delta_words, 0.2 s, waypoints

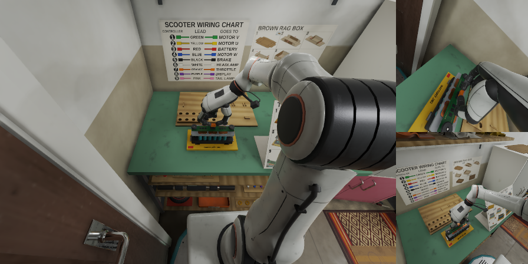R 70 524 505, 0 100 4, -100 0 1, 8, tips 25 45 154, 25 85 156, 9 64 89, -14 61 80, -31 59 72. Base. Camera 635, 0 75 66, 100 0 0

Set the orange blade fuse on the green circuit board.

R down 2 tipaway 0 open 1t500499500m500499500r500500500l501499501 B500500500
